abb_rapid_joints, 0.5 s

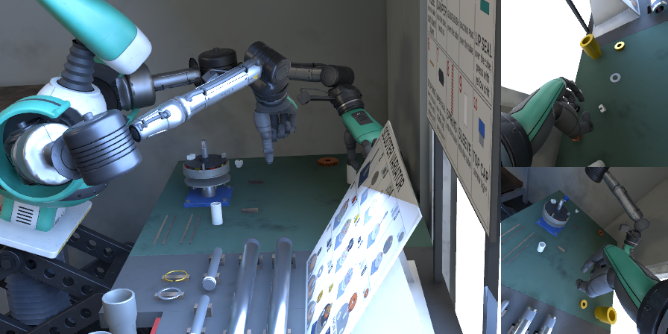R joints 131 53 -93 98 130 -74 -44, 522 -122 174, 1 -1 -100, 1 100 -1, 8, tips 15 30 124, 15 63 126, 7 44 74, -10 40 66, -22 39 60. L joints 115 27 -94 64 109 -56 -26, 706 63 59, 1 0 -100, -54 84 0, 13, tips 17 -28 106, 18 -66 108, 6 -44 74, -10 -40 66, -22 -39 60. Torso joints 94. Base. Camera 623 -1530 626, -9 94 -32, 99 7 -7
T_ROB_R: MoveAbsJ [131.3,53.1,-93.4,98.4,129.6,-74.3,-44.3], vmax, fine, tool0;
T_ROB_R: g_MoveTo 8.1;
T_ROB_R: Set_thumb [15.5,30.4,124.3];
T_ROB_R: Set_index [15.1,63.2,125.8];
T_ROB_R: Set_middle [6.5,43.9,74.4];
T_ROB_R: Set_ring [-10.3,40.1,66.1];
T_ROB_R: Set_little [-21.7,38.8,59.8];
T_ROB_L: MoveAbsJ [115.1,27.4,-93.7,63.7,109.5,-56.3,-25.9], vmax, fine, tool0;
T_ROB_L: g_MoveTo 12.6;
T_ROB_L: Set_thumb [17.1,-27.6,106.2];
T_ROB_L: Set_index [17.6,-66.5,108.0];
T_ROB_L: Set_middle [6.3,-43.9,74.0];
T_ROB_L: Set_ring [-9.9,-40.1,66.4];
T_ROB_L: Set_little [-21.6,-38.8,59.5];
Set_torso [93.6];
Set_base [0.0,0.0,0.0];

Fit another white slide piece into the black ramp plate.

T_ROB_R: MoveAbsJ [131.3,53.1,-93.4,98.3,129.6,-74.3,-44.3], vmax, fine, tool0;
T_ROB_R: g_MoveTo 7.8;
T_ROB_R: Set_thumb [15.5,29.9,124.3];
T_ROB_R: Set_index [14.9,63.0,125.8];
T_ROB_R: Set_middle [6.5,43.5,74.1];
T_ROB_R: Set_ring [-10.4,40.0,66.1];
T_ROB_R: Set_little [-21.2,39.2,59.5];
T_ROB_L: MoveAbsJ [113.8,28.2,-94.3,66.0,108.0,-54.2,-24.3], vmax, fine, tool0;
T_ROB_L: Set_thumb [17.0,-27.5,106.3];
T_ROB_L: Set_index [17.7,-66.7,107.5];
T_ROB_L: Set_middle [6.3,-43.9,74.1];
T_ROB_L: Set_little [-21.4,-38.7,59.6];
